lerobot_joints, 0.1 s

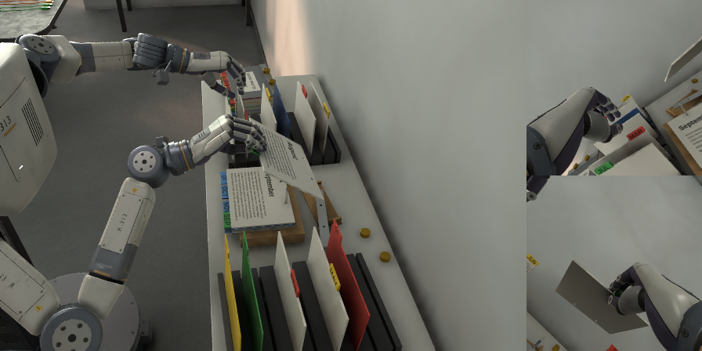R joints 45 22 -51 119 -23 -54 46, 610 0 263, 89 16 -43, 37 32 87, 0, tips 16 40 124, 22 54 126, 5 52 125, -12 50 121, -27 52 109. L joints 53 56 -42 136 20 -91 61, 543 248 239, 52 10 -85, -84 -11 -53, 10, tips 15 -34 124, 21 -59 126, 4 -59 126, -13 -60 121, -27 -62 109. Torso joints 571. Base. Camera 644 -739 818, -2 76 -65, 100 3 0
{"right_j1.pos": 44.7, "right_j2.pos": 22.4, "right_j3.pos": -51.5, "right_j4.pos": 119.1, "right_j5.pos": -22.6, "right_j6.pos": -53.9, "right_j7.pos": 45.9, "right_grip.pos": 0, "right_thumb_x.pos": 16.3, "right_thumb_y.pos": 40.2, "right_thumb_z.pos": 124.1, "right_index_x.pos": 22.2, "right_index_y.pos": 53.6, "right_index_z.pos": 125.6, "right_middle_x.pos": 4.6, "right_middle_y.pos": 52.0, "right_middle_z.pos": 124.7, "right_ring_x.pos": -11.7, "right_ring_y.pos": 49.9, "right_ring_z.pos": 121.3, "right_little_x.pos": -27.2, "right_little_y.pos": 51.5, "right_little_z.pos": 108.7, "left_j1.pos": 53.1, "left_j2.pos": 55.8, "left_j3.pos": -41.6, "left_j4.pos": 136.5, "left_j5.pos": 20.3, "left_j6.pos": -91.1, "left_j7.pos": 61.3, "left_grip.pos": 10, "left_thumb_x.pos": 14.7, "left_thumb_y.pos": -34.3, "left_thumb_z.pos": 124.5, "left_index_x.pos": 21.2, "left_index_y.pos": -59.3, "left_index_z.pos": 125.8, "left_middle_x.pos": 4.3, "left_middle_y.pos": -58.8, "left_middle_z.pos": 125.5, "left_ring_x.pos": -12.5, "left_ring_y.pos": -60.2, "left_ring_z.pos": 121.2, "left_little_x.pos": -27.3, "left_little_y.pos": -62.3, "left_little_z.pos": 108.9, "t1.pos": 571.2, "forward.pos": 0.0, "left.pos": 0.0, "turn_left.pos": 0.0}

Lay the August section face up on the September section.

{"right_j1.pos": 33.6, "right_j2.pos": 17.5, "right_j3.pos": -54.1, "right_j4.pos": 117.6, "right_j5.pos": -48.4, "right_j6.pos": -47.0, "right_j7.pos": 54.8, "right_grip.pos": 0, "right_thumb_x.pos": 20.2, "right_thumb_y.pos": 78.1, "right_thumb_z.pos": 102.3, "right_index_x.pos": 18.7, "right_index_y.pos": 31.4, "right_index_z.pos": 114.4, "right_middle_x.pos": 4.8, "right_middle_y.pos": 44.8, "right_middle_z.pos": 121.3, "right_ring_x.pos": -11.1, "right_ring_y.pos": 45.5, "right_ring_z.pos": 119.1, "right_little_x.pos": -27.2, "right_little_y.pos": 51.5, "right_little_z.pos": 108.7, "left_j1.pos": 53.6, "left_j2.pos": 61.0, "left_j3.pos": -36.4, "left_j4.pos": 133.1, "left_j5.pos": 35.9, "left_j6.pos": -91.3, "left_j7.pos": 58.5, "left_grip.pos": 11, "left_thumb_x.pos": 14.8, "left_thumb_y.pos": -34.0, "left_thumb_z.pos": 124.5, "left_index_x.pos": 21.2, "left_index_y.pos": -59.5, "left_index_z.pos": 125.8, "left_middle_x.pos": 4.3, "left_middle_y.pos": -59.0, "left_middle_z.pos": 125.6, "left_ring_x.pos": -12.6, "left_ring_y.pos": -60.1, "left_ring_z.pos": 121.3, "left_little_x.pos": -27.4, "left_little_y.pos": -62.2, "left_little_z.pos": 108.9, "t1.pos": 571.3, "forward.pos": -0.2, "left.pos": -0.1, "turn_left.pos": 0.0}
